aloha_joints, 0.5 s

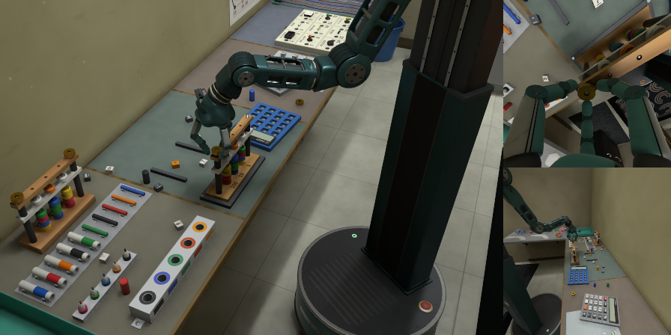R joints 17 17 85 -9 -63 -166, 518 -154 177, 0 0 -100, -86 50 1, 36, tips 0 -27 152, 23 13 152, -23 13 152. Torso joints 829. Base. Camera 998 833 1008, -39 -67 -63, -86 51 0
[0.304, 0.296, 1.487, -0.158, -1.108, -2.896, 0.25, 0.000, -0.027, 0.152, 0.023, 0.013, 0.152, -0.023, 0.013, 0.152, 0.829, 0.000, 0.000, 0.000]

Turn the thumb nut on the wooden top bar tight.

[0.304, 0.296, 1.487, -0.158, -1.108, -2.896, 0.16, 0.000, -0.023, 0.153, 0.016, 0.009, 0.152, -0.017, 0.010, 0.152, 0.829, 0.000, 0.000, 0.000]
